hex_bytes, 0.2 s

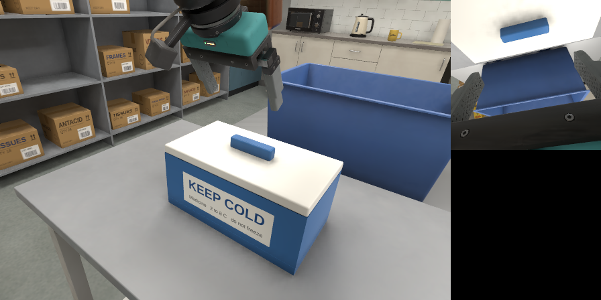R 29 122 414, 32 85 43, -80 0 60, 110. Camera 399, 2 48 88, 100 -4 0

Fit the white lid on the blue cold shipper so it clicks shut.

done
